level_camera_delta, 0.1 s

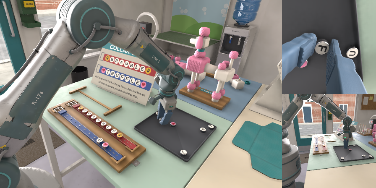R 117 522 700, -4 99 17, -27 -17 95, 22. Base. Camera 1370, 2 50 87, 100 -4 0

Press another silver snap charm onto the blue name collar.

R479469492500511501490 B500500500
